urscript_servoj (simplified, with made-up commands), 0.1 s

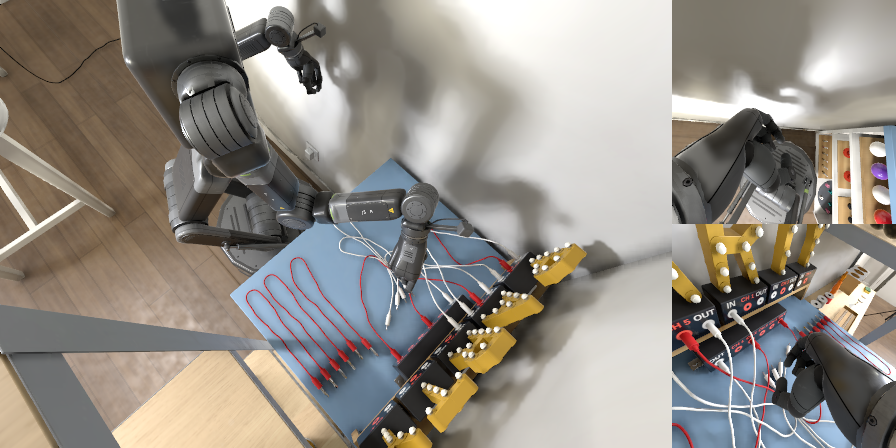R joints 14 6 26 104 -39 -108 96, 345 -507 116, 28 -16 -95, -67 -74 -7, 8, tips 18 31 106, 18 64 108, 6 43 74, -10 40 66, -22 39 59. L joints -16 12 -18 141 5 -100 89, 261 114 110, 3 -64 -77, -54 -66 53, 8, tips 18 -31 106, 18 -63 108, 7 -44 74, -10 -41 66, -21 -39 60. Torso joints 362. Base. Camera 77 -608 940, 13 33 -94, 96 -30 3
right: servoj([0.2466, 0.1091, 0.4453, 1.8202, -0.6831, -1.8885, 1.6758])
right: rq_move(234)
right: set_thumb([0.018, 0.031, 0.106])
right: set_index([0.018, 0.064, 0.108])
right: set_middle([0.006, 0.043, 0.074])
right: set_ring([-0.010, 0.040, 0.066])
right: set_little([-0.022, 0.039, 0.059])
left: servoj([-0.2734, 0.2098, -0.3143, 2.4529, 0.0837, -1.7461, 1.5476])
left: rq_move(235)
left: set_thumb([0.018, -0.031, 0.106])
left: set_index([0.018, -0.063, 0.108])
left: set_middle([0.007, -0.044, 0.074])
left: set_ring([-0.010, -0.041, 0.066])
left: set_little([-0.021, -0.039, 0.060])
set_torso([0.362])
set_base([0.000, 0.000, 0.0000])

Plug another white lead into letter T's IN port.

right: servoj([0.2304, 0.0658, 0.5059, 1.8222, -0.7600, -1.8948, 1.8322])
right: set_thumb([0.018, 0.030, 0.106])
right: set_index([0.018, 0.064, 0.107])
right: set_middle([0.006, 0.044, 0.074])
right: set_little([-0.021, 0.039, 0.059])
left: rq_move(234)
left: set_index([0.018, -0.064, 0.108])
left: set_middle([0.007, -0.043, 0.074])
left: set_ring([-0.010, -0.040, 0.065])
set_base([0.000, 0.000, 0.0005])
